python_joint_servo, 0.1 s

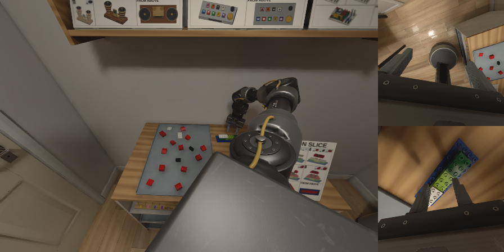R joints 76 95 -109 70 -59 12 160, 227 -778 69, 0 0 -100, -100 3 0, 46. L joints 137 6 -134 68 -78 56 139, 585 185 484, 0 0 -100, 0 -100 0, 110. Torso joints 809. Base. Head -54 41. Camera 99 -69 692, 44 -61 -66, -81 -58 0
right.servo_j([1.327, 1.650, -1.902, 1.223, -1.028, 0.208, 2.794])
right.gripper.move(0.046)
left.servo_j([2.389, 0.104, -2.336, 1.184, -1.368, 0.980, 2.420])
left.gripper.move(0.110)
torso.move(0.809)
base.move(0.000, 0.000, 0.000)
head.move(-0.950, 0.721)

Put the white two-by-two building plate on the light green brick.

right.servo_j([1.328, 1.649, -1.900, 1.223, -1.031, 0.206, 2.794])
left.servo_j([2.390, 0.107, -2.335, 1.186, -1.368, 0.979, 2.421])
base.move(0.000, 0.000, 0.103)
head.move(-0.948, 0.721)
